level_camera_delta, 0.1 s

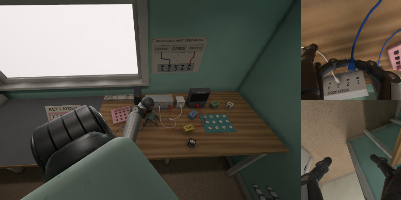R 459 656 9, 32 94 16, 16 -22 96, 85, tips 0 -52 145, 23 102 129, 0 50 147, -23 102 129. L -20 714 531, -1 97 25, -95 -9 29, 13, tips 0 18 129, 23 -77 146, 0 -12 131, -23 -77 146. Base. Head 50 44. Camera 1554, 0 70 72, 100 0 0

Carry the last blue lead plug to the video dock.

R498499498500500500501t500500500i500500501m500499500r500499501 L499499499500500500488t500493496i500500500m500512494 B530498511
